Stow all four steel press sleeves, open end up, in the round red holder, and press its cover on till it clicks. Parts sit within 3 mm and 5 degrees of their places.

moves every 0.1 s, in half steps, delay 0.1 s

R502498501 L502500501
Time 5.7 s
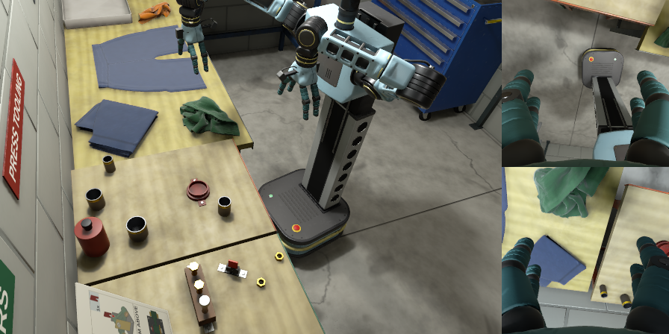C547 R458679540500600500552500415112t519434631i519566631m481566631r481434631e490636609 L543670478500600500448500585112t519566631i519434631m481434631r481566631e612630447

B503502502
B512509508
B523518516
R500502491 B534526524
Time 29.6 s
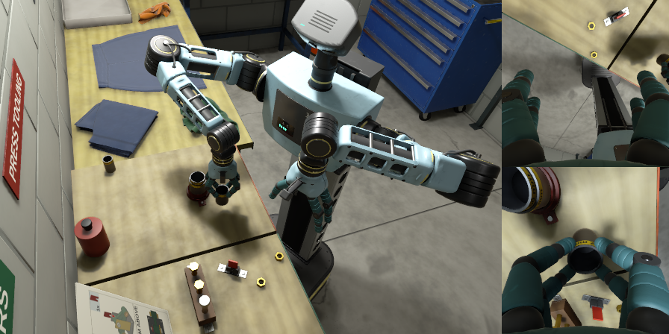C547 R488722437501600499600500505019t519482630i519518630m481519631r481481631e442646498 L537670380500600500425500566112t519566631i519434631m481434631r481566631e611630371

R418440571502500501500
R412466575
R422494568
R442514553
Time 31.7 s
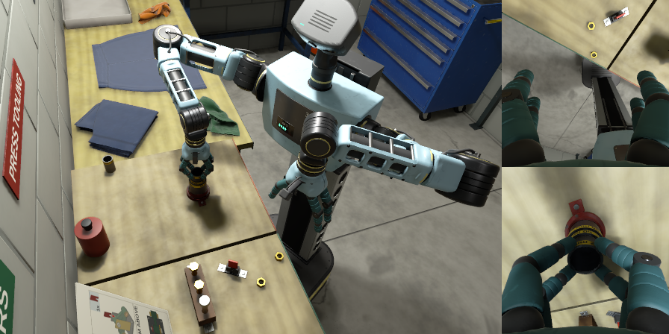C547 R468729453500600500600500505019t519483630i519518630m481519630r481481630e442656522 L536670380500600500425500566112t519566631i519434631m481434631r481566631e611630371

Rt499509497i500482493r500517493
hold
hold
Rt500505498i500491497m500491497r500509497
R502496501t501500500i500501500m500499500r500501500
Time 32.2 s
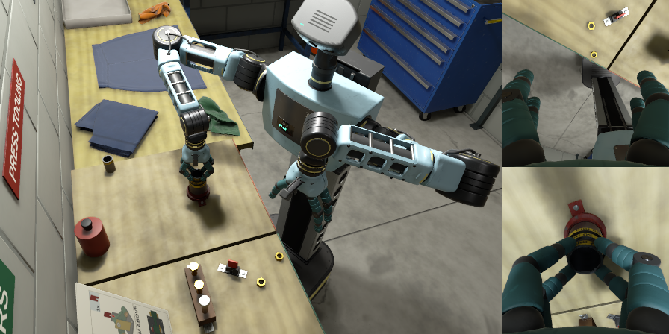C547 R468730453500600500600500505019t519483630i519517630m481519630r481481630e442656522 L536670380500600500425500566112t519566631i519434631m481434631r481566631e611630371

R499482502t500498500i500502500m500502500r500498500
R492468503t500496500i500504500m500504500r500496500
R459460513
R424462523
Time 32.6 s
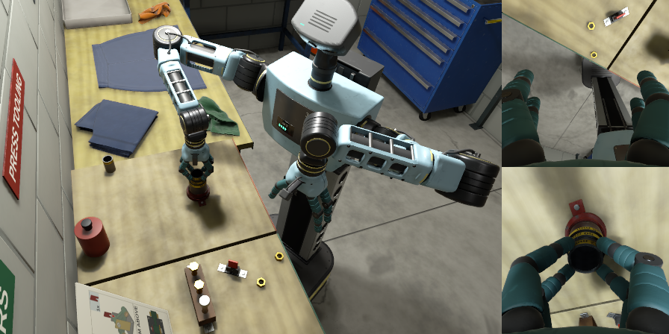C547 R468727453500600500600500505026t519479630i519521631m481522631r481478631e442656524 L536670380500600500425500566112t519566631i519434631m481434631r481566631e611630371

R392478531t500498500i500502500
R377494535t499498500r500499500
R368508536i500502500m500501500
R367516538
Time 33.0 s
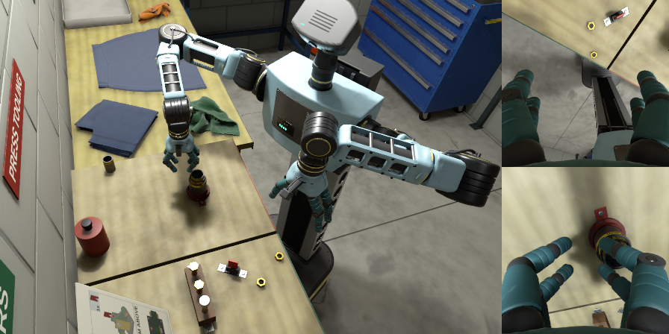C547 R451723457501600500600499505030t519477630i519523631m481523631r481477631e445660534 L536670380500600500425500566112t519566631i519434631m481434631r481566631e611630371

R365518539
R367518539
R365518539e501498498
R365518539
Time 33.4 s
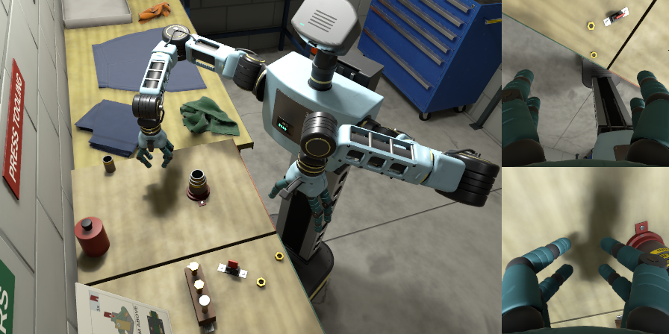C547 R430726463501600500600499505032t518476630i519524631m481524631r481476631e446662537 L536670380500600500425500566112t519566631i519434631m481434631r481566631e611630371

R366518537t500499500
R367518538
R368518536r500499500
R375516536
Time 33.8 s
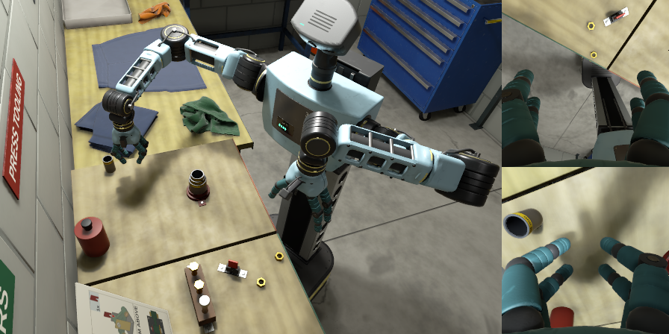C547 R411729468502600500600498505033t518476630i519524631m481524631r481476631e445661535 L536670380500600500425500566112t519566631i519434631m481434631r481566631e611630371

R396512528
R422508522
R455504513
hold
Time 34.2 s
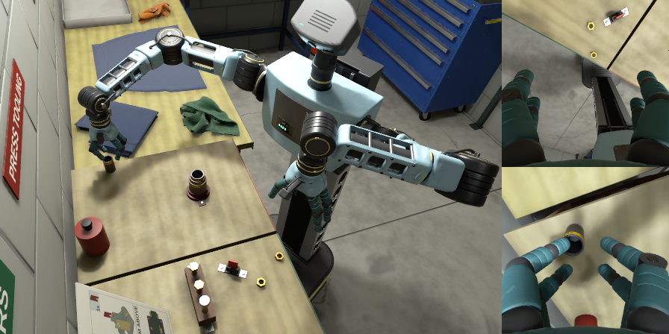C547 R391732473502600500600498505033t518475630i519524631m481524631r481475631e443661527 L536670380500600500425500566112t519566631i519434631m481434631r481566631e611630371

hold
hold
hold
hold
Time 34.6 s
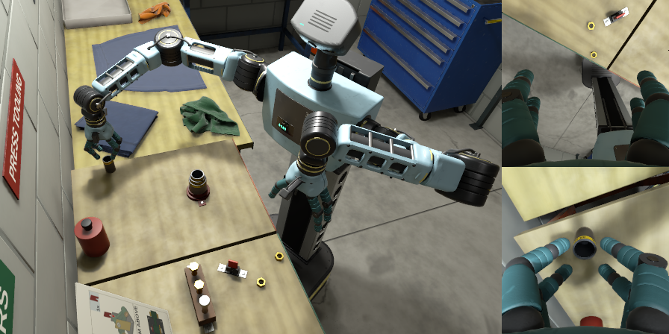C547 R390732474500600500600500505033t518475630i519524631m481524631r481475631e442661527 L536670380500600500425500566112t519566631i519434631m481434631r481566631e611630371

hold
hold
R503498499
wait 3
R504512500t500504500i500496500m500496500r500504500
R503526497
R503536499i500496500r500504500
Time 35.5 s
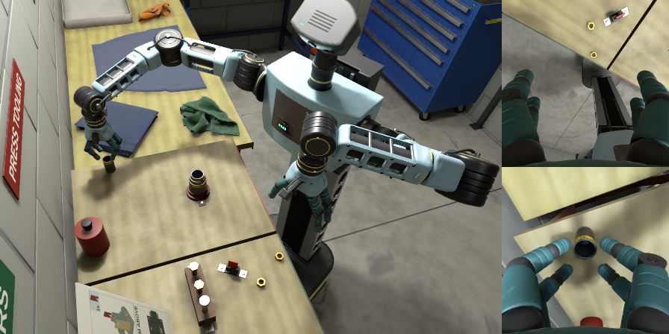C547 R390733473500600500600500505030t518477630i519523631m481523631r481477631e442661527 L536670380500600500425500566112t519566631i519434631m481434631r481566631e611630371

R503536499t500501500i500498500r500502500
R503526499t500504499i500493498m500494498r500507498
R503516499t500501500i500498500m500499500r500501500
Rt500503500i500494499m500494499r500506499
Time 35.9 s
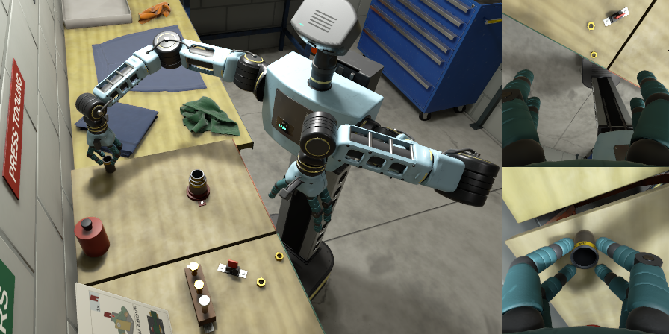C547 R390738473500600500600500505020t518481630i519517630m481518630r481482630e442662525 L536670380500600500425500566112t519566631i519434631m481434631r481566631e611630371

R504500502t500502501i500498501m500498501r500502501
Rt500503501i500497501m500498501
Rt500503501i500497501m500498501r500500501
Rt500505500i500496500m500497500r500498500
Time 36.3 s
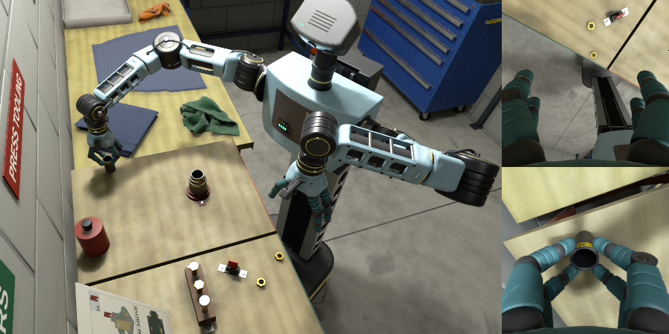C547 R390739473500600500600500505016t518483631i519515631m481516631r481484631e442663525 L536670380500600500425500566112t519566631i519434631m481434631r481566631e611630371

Rt500500499i500501500m500496500r500498500
Rt500499499m500496500
Rt500503499i500496499m500499500r500503500
R504490500t500508498i500491497m500495498r500508498
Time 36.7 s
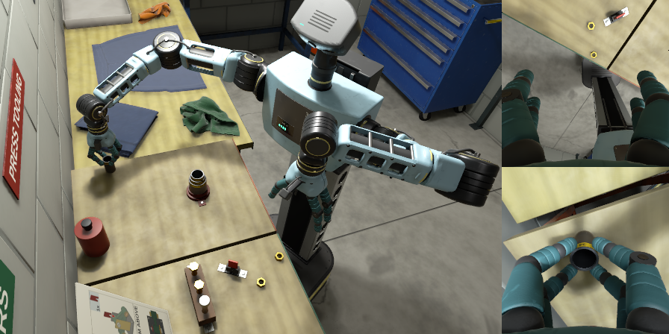C547 R390739473500600500600500505016t518483631i519515631m481513631r481482631e442663525 L536670380500600500425500566112t519566631i519434631m481434631r481566631e611630371

R507474499t500507499i500493498m500497498r500506498
R527452494i500494498m500495498r500505498
R557430486i500492497m500493497r500505498
R589418478t500505498i500491497m500492497r500506498
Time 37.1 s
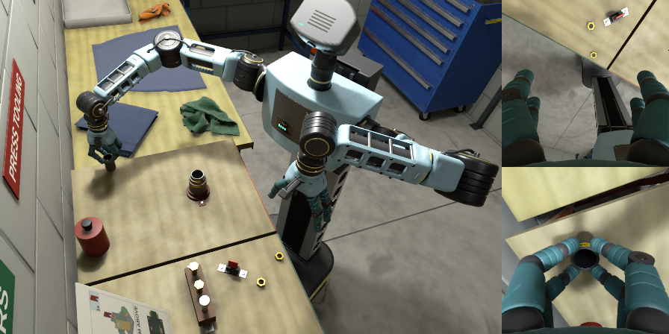C547 R393733472500600500600500505010t519486631i519513631m481513630r481485630e443662528 L536670380500600500425500566112t519566631i519434631m481434631r481566631e611630371

R612418473t500506497i500490496m500491496r500508497
R626424468t500507497i500489496m500491496r500509497
R633434467t500508497i500488495m500490495r500510496
R635442466m500490496
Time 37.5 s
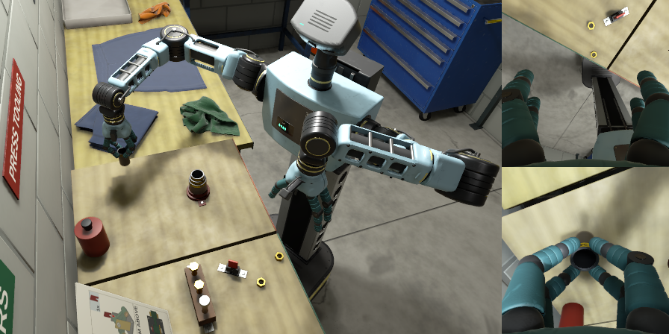C547 R411721467499600500600501505009t519487630i519512631m481511630r481486630e446661536 L536670380500600500425500566112t519566631i519434631m481434631r481566631e611630371

R640448466
R643454465
R644462465
R645470464
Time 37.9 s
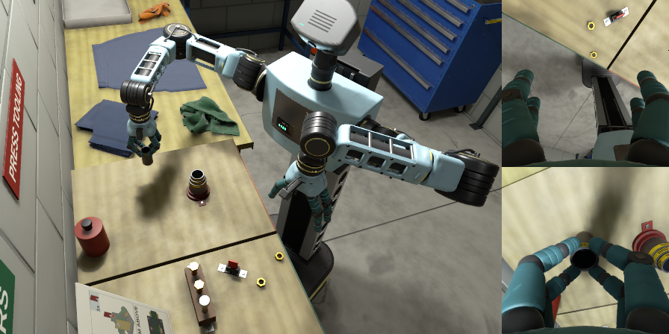C547 R430715462499600500600501505008t519487630i519512631m481511630r481486630e447661537 L536670380500600500425500566112t519566631i519434631m481434631r481566631e611630371

R645478464e488474468
R647484464e485468456
R644492465e483462444
R629500470
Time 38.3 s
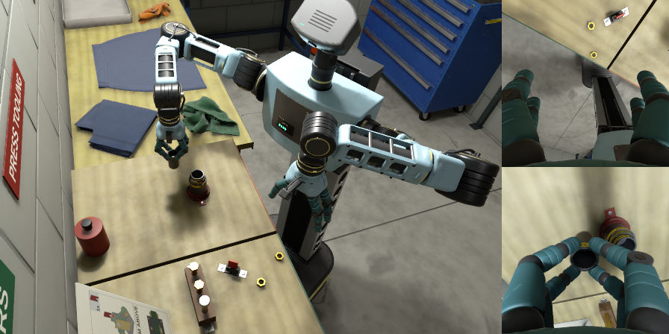C547 R455711456499600500600501505008t519487630i519512631m481511630r481486630e444656531 L536670380500600500425500566112t519566631i519434631m481434631r481566631e611630371

R599508478
R566512485
hold
hold
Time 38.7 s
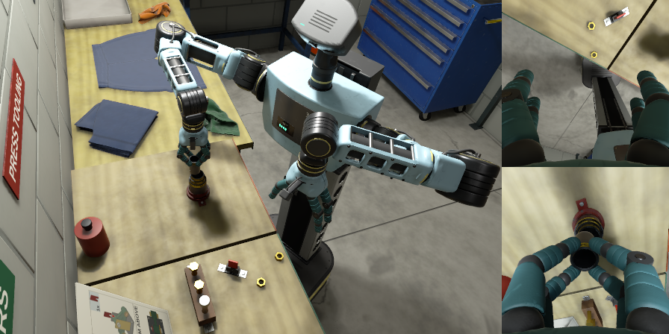C547 R468713452499600500600501505008t519487630i519512631m481511630r481486630e443653524 L536670380500600500425500566112t519566631i519434631m481434631r481566631e611630371

hold
R504498502
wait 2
R502506501
R501512503
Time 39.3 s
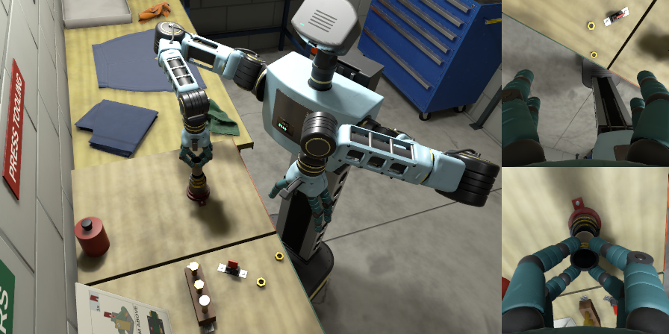C547 R469713452500600500600500505008t519487630i519512631m481511630r481486630e443653524 L536670380500600500425500566112t519566631i519434631m481434631r481566631e611630371

R501518503
R501522503
R503532503
R504540502
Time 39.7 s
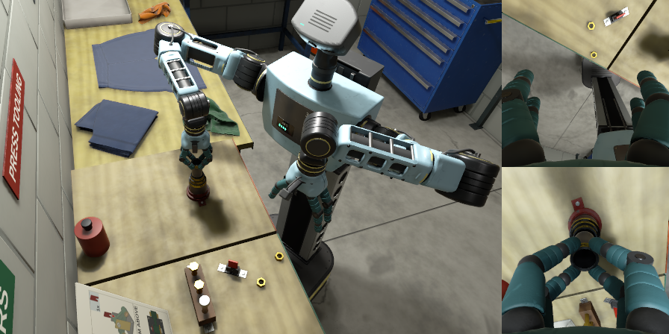C547 R469716453500600500600500505008t519487630i519512631m481511630r481486630e442654524 L536670380500600500425500566112t519566631i519434631m481434631r481566631e611630371

R502546501t499507498i501488495m501490496r501509497
R502548501
R502540501
R504528502t499507497i501488495m501491496r501509497
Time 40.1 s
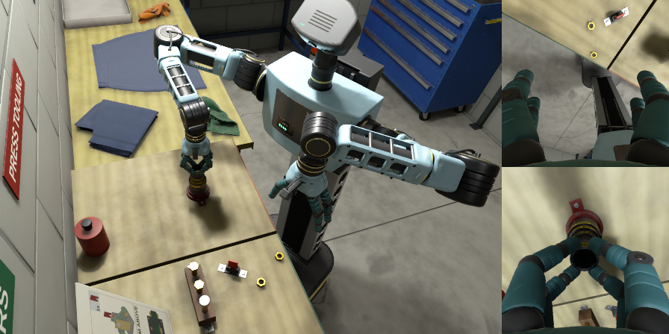C547 R469724453500600500600499505008t519487631i519511630m481511630r481486630e442657523 L536670380500600500425500566112t519566631i519434631m481434631r481566631e611630371

hold
R502504501i501488495m501491496r501509497
Ri501488494m501491496r501509496
Ri501488494m501491496r501509496
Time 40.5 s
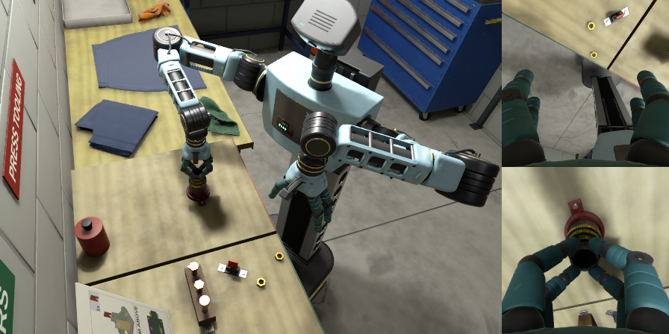C547 R469727453500600500600500505008t519487631i519511630m481511630r481486630e441657522 L536670380500600500425500566112t519566631i519434631m481434631r481566631e611630371

Ri501489495m501491496r501509497
Ri501489495m501491496r501509497
Ri501489495m501491496r501509497
Rt500504499i501494498m501495498r501505498
R501498503t500501500i500499500m500499500r500501500
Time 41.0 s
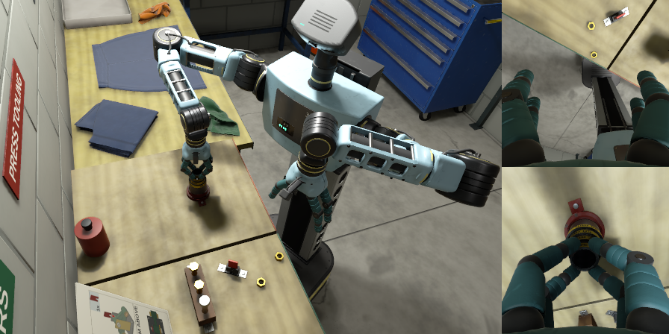C547 R469727452500600500600500505008t519487630i519511630m481511630r481486630e441657522 L536670380500600500425500566112t519566631i519434631m481434631r481566631e611630371

R501490503t500498500i500502500m500502500r500498500
R500476500t500496500i500503500m500504500r500496500
R485462489497504501500t500490500i500510500m500509500r500490500
R459450469496510500500t500476500i500525500m500525500r500476500e502480490
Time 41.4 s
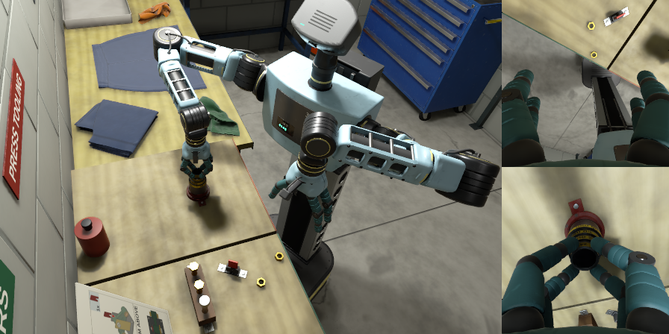C547 R469726453500600500600500505013t519485631i519514631m481514630r481484631e442657523 L536670380500600500425500566112t519566631i519434631m481434631r481566631e611630371

R433454449494518499500t500469499i500533499m500533500r500468500e499478482
R413462431491522500500t500477500i500525500m500526500r500477500e497480468
R401474421491524500500e494484458
R396484419490526502500m500505500
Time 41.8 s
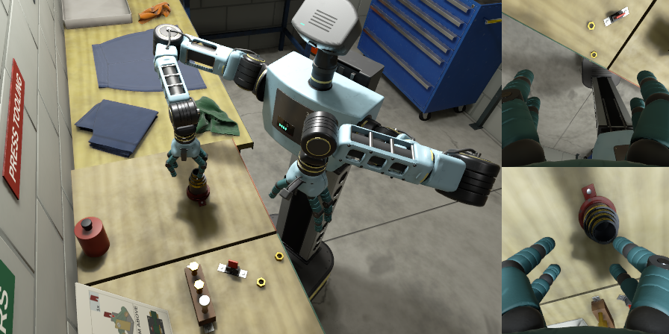C547 R458718444500600497600499496075t519454631i519545631m481545631r481455631e441653519 L536670380500600500425500566112t519566631i519434631m481434631r481566631e611630371

R394490418490526502500m500502500
R394492418488528503500
R394492418488528503500
R394492418489528506500
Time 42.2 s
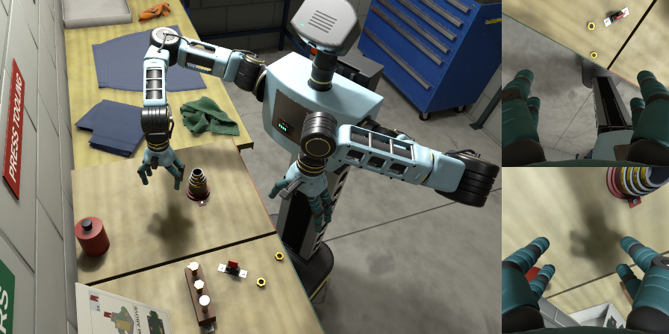C547 R443716432500600493599499484080t519452631i519547631m481547631r481453631e441653512 L536670380500600500425500566112t519566631i519434631m481434631r481566631e611630371

R394494418489526506500
R394494418489526506500e504500417
R395494416489526506500
R395494416489528506500
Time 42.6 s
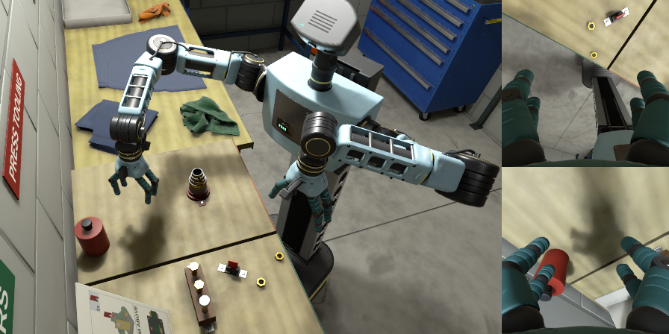C547 R424715417497599487595499468080t519452631i519547631m481548631r481453631e441653497 L536670380500600500425500566112t519566631i519434631m481434631r481566631e611630371

R397496417490528509500
R398500420490526509500
R409506429490524507500
R430512445493518506500
